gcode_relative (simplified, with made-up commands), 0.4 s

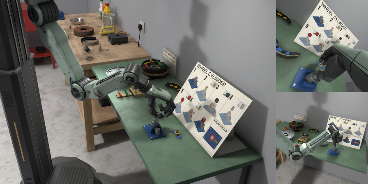R 657 -201 986, 8 -6 -99, 97 23 7, 32, tips 18 33 148, 31 83 150, 8 84 150, -13 48 79. Base. Camera 601 -1313 1728, -4 87 -49, 100 6 2

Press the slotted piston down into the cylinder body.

G91 G1 X-2.1 Y18.9 Z35.7 A-1.1 B-1.3 C1.0 S64.0
M100 (thumb) 0.9 -11.5 -1.0
M100 (index) 0.0 5.0 0.0
M100 (middle) 0.0 4.9 0.1
